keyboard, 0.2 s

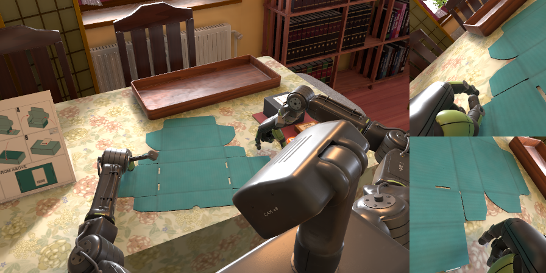R 189 756 966, 12 99 -9, -80 15 58, 56, tips 15 -2 125, 15 95 125, 6 44 74, -10 41 66, -21 39 60. L -284 780 893, -4 98 20, 23 20 -95, 0, tips 33 -78 94, 29 -110 121, 5 -40 64, -10 -37 59, -22 -37 54. Base. Camera 1544, -3 58 81, 100 5 0

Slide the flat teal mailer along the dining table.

R> f3 L> f2 s1
